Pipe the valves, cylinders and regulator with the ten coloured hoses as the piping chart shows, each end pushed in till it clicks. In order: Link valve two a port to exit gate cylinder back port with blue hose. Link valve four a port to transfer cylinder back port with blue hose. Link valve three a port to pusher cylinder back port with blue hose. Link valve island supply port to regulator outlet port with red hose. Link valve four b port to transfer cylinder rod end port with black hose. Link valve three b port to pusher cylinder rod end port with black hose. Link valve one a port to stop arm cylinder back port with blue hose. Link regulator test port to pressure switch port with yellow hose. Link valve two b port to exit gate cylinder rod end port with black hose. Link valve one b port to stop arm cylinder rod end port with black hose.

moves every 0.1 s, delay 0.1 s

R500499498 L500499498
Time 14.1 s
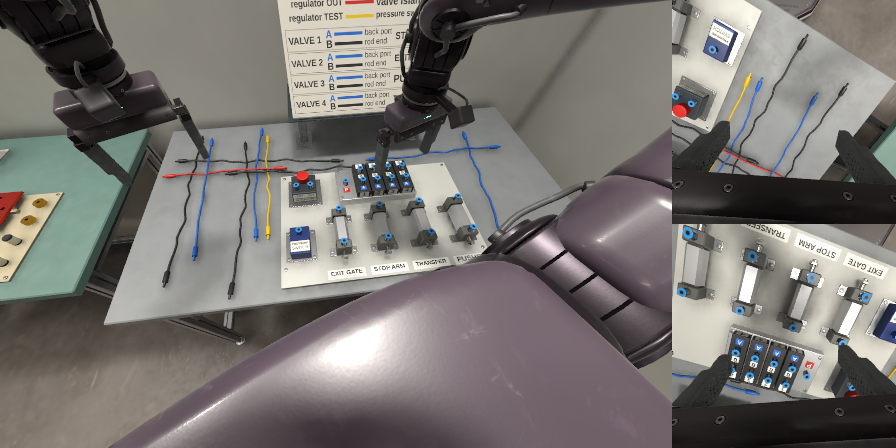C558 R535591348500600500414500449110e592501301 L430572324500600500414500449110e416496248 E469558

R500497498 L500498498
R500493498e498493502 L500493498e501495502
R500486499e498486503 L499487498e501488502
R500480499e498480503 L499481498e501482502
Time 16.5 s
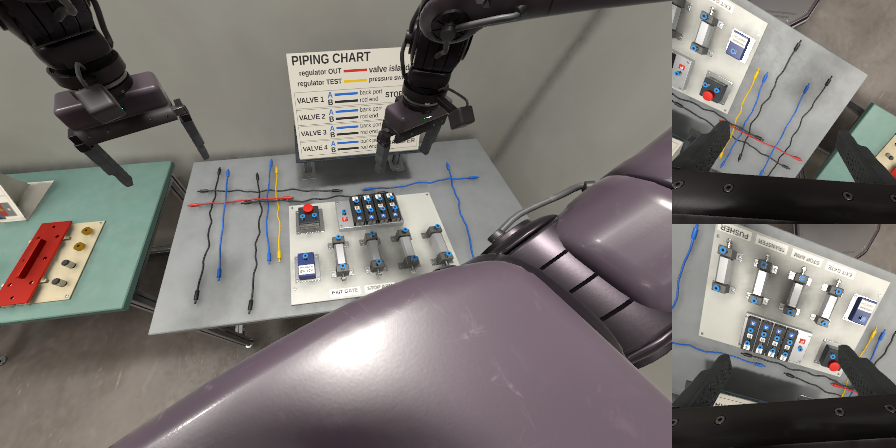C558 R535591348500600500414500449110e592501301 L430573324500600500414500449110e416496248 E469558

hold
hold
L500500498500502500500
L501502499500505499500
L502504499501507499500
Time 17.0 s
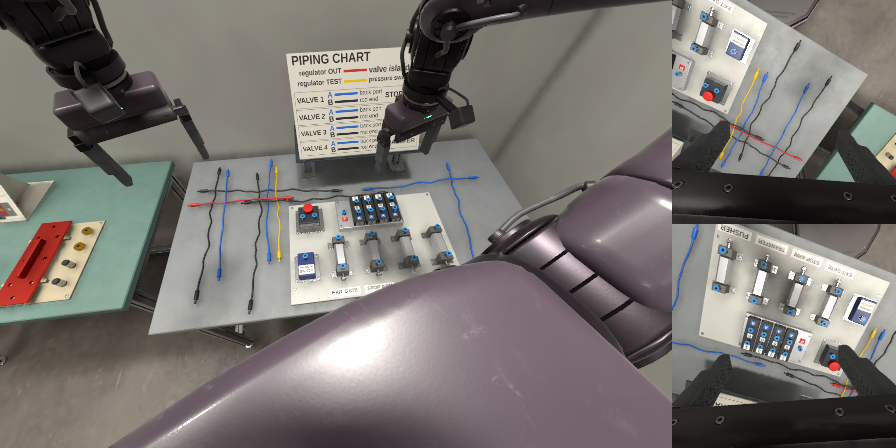C558 R535591348500600500414500449110e592501301 L430573324500600500414500450110e416496248 E469558

L502506498501510499500
L503506498501513499500e497506505
L504507499501515499500e496508506
L506509499501517499500e495509506
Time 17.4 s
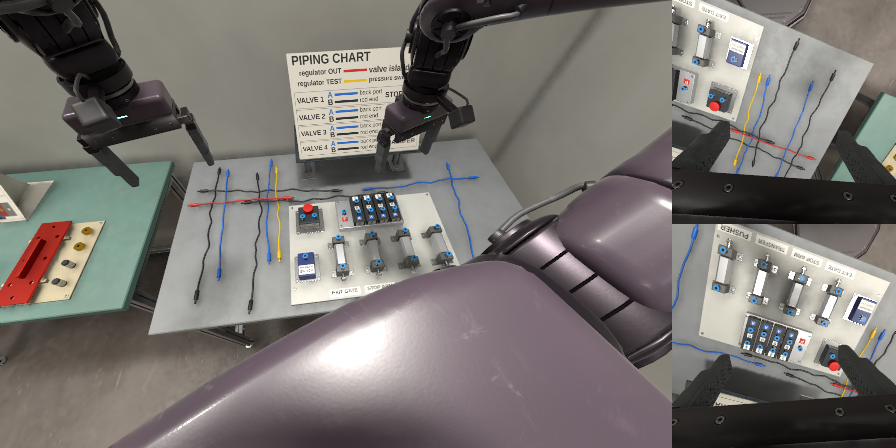C558 R535591348500600500414500449110e592501301 L431575324501600500408501461110e414497248 E469558

L506511499501520498500e495509506
L507512499501523498500e494509506
L507513499502525498500e493511506
L509513499503526497500e492512505
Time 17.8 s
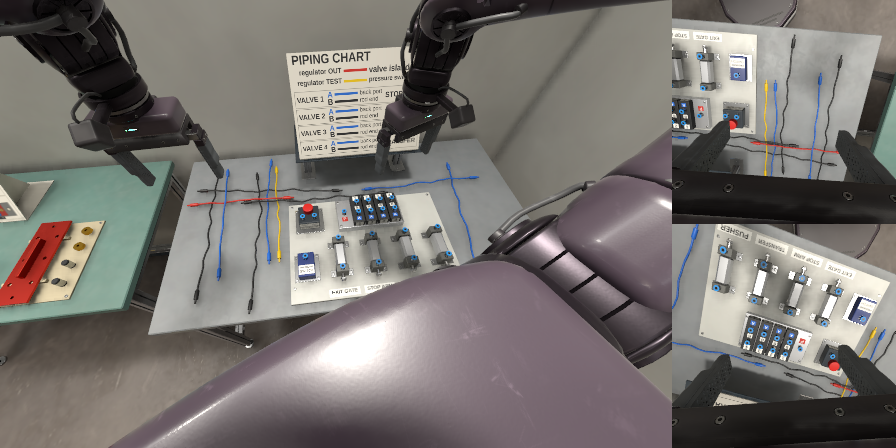C558 R535591348500600500414500449110e592501301 L434580324504600501400504493110e411501250 E469558

L510513499504528497500e491513505
L511513500505530498500e491513505
L511514500505531498500e491514505
L512514499506533497500e490516505
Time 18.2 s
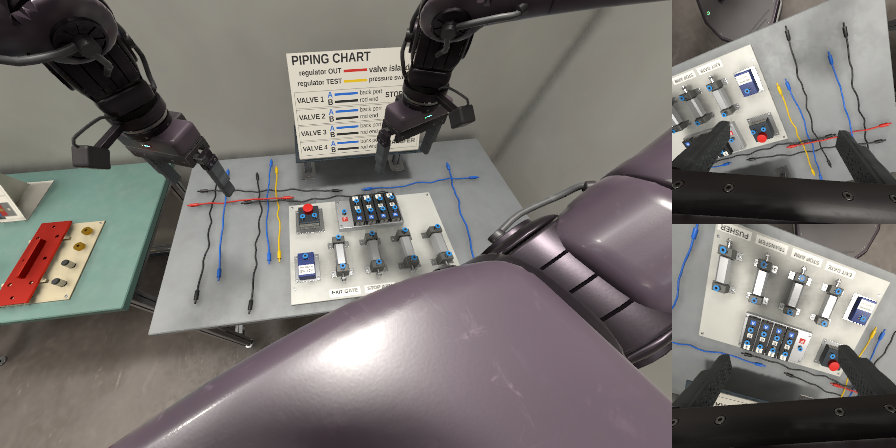C558 R535590348500600500414500449110e592501301 L439586325509600504407507535110e407506251 E469558

L513513500507534497500e490516504
L513513500508535498500e490517504
L514512499509535498500e490518503
L514511499510536498500e489518502
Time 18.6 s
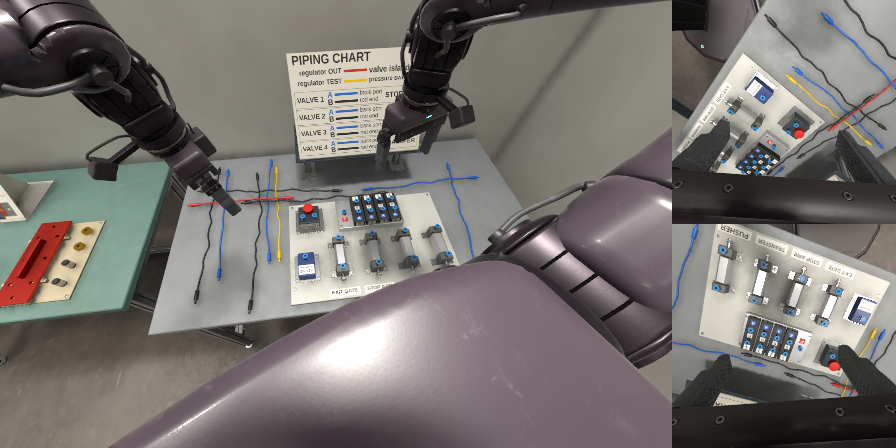C558 R535591348500600500414500449110e592501301 L444592326514599507432505573110e402513252 E469558

L514510500512537498500e490518502
L514509500513536499500e490519501
L515509500514536500500e490521501
L514507501515535500500e490519499
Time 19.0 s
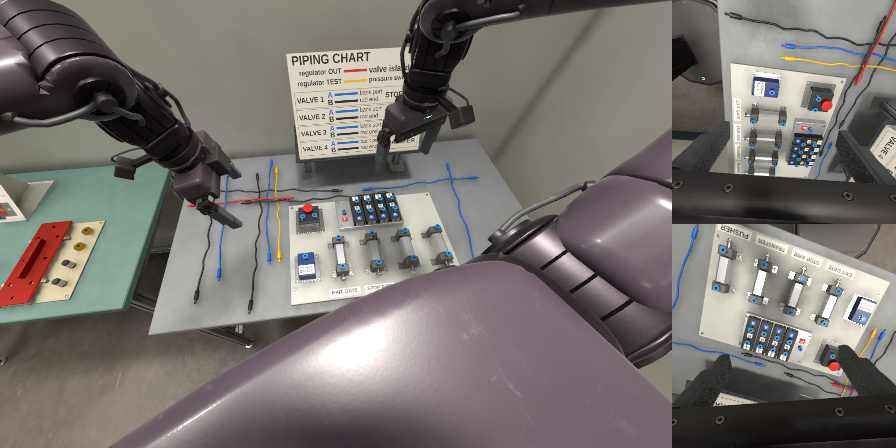C558 R535591348500600500414500449110e592501301 L451597326523596514487489599110e397521252 E469558

L513506501515535501500e491521500
L513504500516534502500e490521498
L512503500517533502500e491519497
L511502501518532503500e491519496
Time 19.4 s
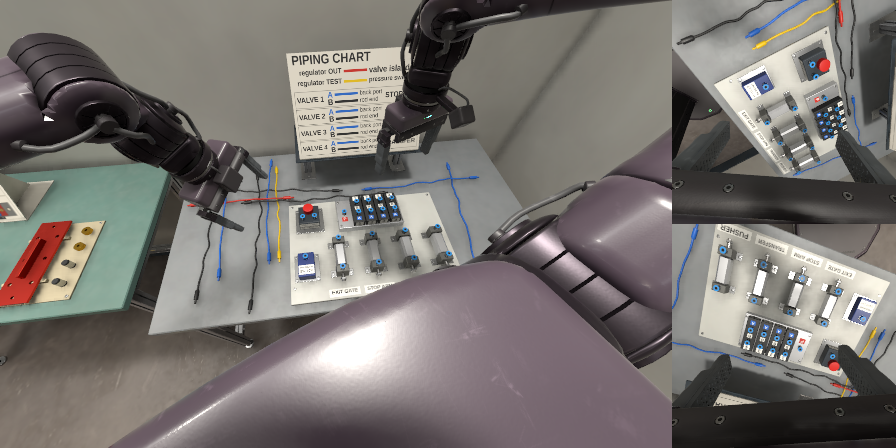C558 R535591348500600500414500449110e592501301 L457600327531593521538468587110e393529252 E469558

L510501501519531504500e492520496
L509500501519529504500e492520495
L508499501519527505500e493519495
L507498501519526506500e494518495
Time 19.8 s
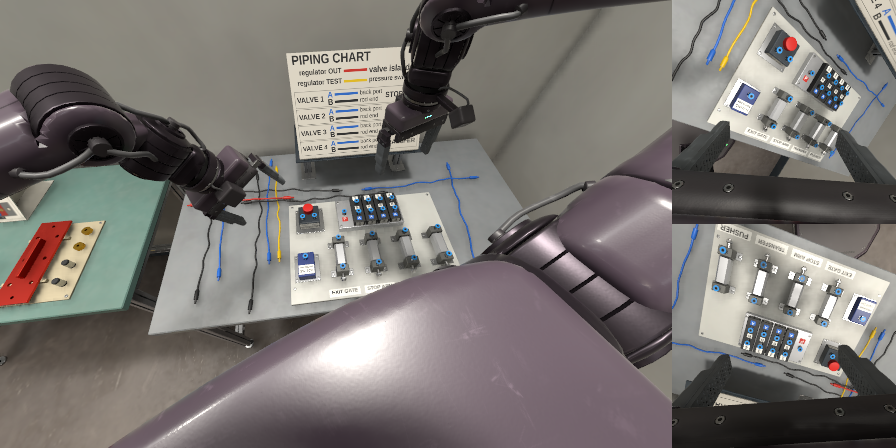C558 R535591348500600500414500449110e592501301 L462601329538588530573452548110e389537249 E469558

L505498501518525506500e494516494
L504497501518523507500e496516495
L503497501518521507500e494516493
L503497500517519508500e495514494
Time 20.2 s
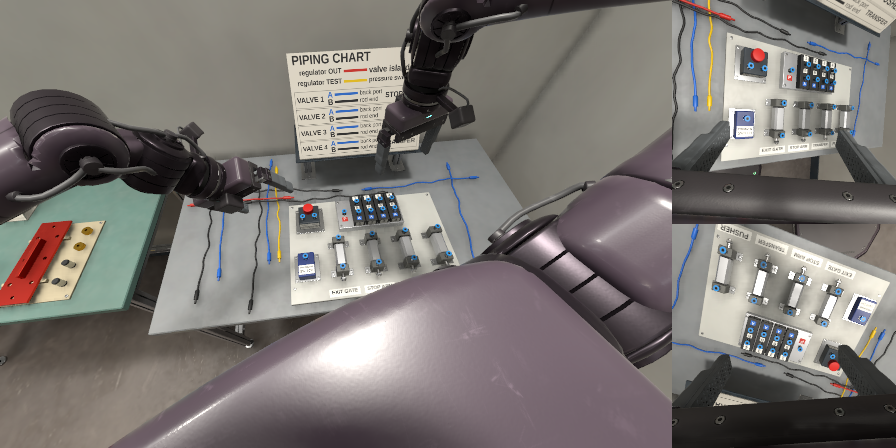C558 R535591348500600500414500449110e592501301 L464601330542582539588453503110e386545247 E469558

L501497501516517508500e497513495
L501495501516516508500e497513495
L500496500515515507500e497512494
L499497500513513507500e498511495
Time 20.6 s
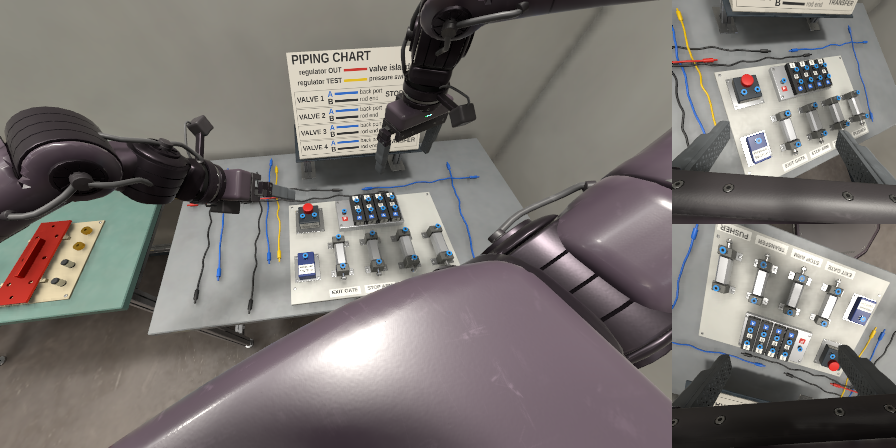C558 R535590348500600500414500449110e592501301 L465599331544577547589468469110e384550244 E469558

L499497500512511507500
L499497500511510507500e497509494
L498497499510508506500
L499498499508507505500e499509496
